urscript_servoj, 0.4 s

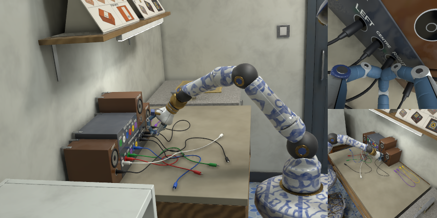R joints -1 33 -23 86 55 34 7, 718 -110 55, 67 10 -74, 38 -89 23, 0, tips 0 -9 133, 4 3 129, -7 7 134. Torso joints 382. Base. Camera 58 1396 687, 35 -89 -30, -94 -34 -8
servoj([-0.0150, 0.5698, -0.4091, 1.4995, 0.9682, 0.5950, 0.1306])
rq_move(255)
set_thumb([0.000, -0.009, 0.133])
set_index([0.004, 0.003, 0.129])
set_middle([-0.007, 0.007, 0.134])
set_torso([0.382])
set_base([0.000, 0.000, 0.0000])

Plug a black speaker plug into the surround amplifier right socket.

servoj([-0.0163, 0.6023, -0.4104, 1.4567, 0.9657, 0.6002, 0.1510])
rq_move(210)
set_thumb([0.000, 0.014, 0.111])
set_index([-0.019, -0.012, 0.102])
set_middle([0.022, -0.012, 0.097])
set_base([0.000, 0.000, -0.0002])
